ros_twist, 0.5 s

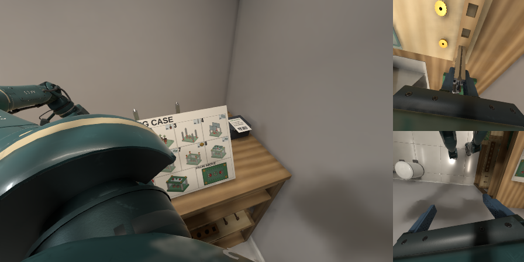R 329 -125 383, 0 0 -100, 0 100 0, 110. L 31 740 127, 32 -11 -94, 32 95 -1, 20. Base. Head 53 38. Camera 81 69 539, 47 62 -62, 80 -61 0

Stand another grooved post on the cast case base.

right_twist: {linear: {x: 0.000, y: 0.000, z: 0.000}, angular: {x: 0.00, y: 0.00, z: 0.00}}
right_gripper: {position: 0.110}
left_twist: {linear: {x: 0.000, y: -0.007, z: 0.047}, angular: {x: 0.00, y: 0.00, z: 0.00}}
left_gripper: {position: 0.000}
cmd_vel: {linear: {x: 0.000, y: 0.000}, angular: {z: 0.000}}
head: {pan: 0.00, tilt: 0.00}
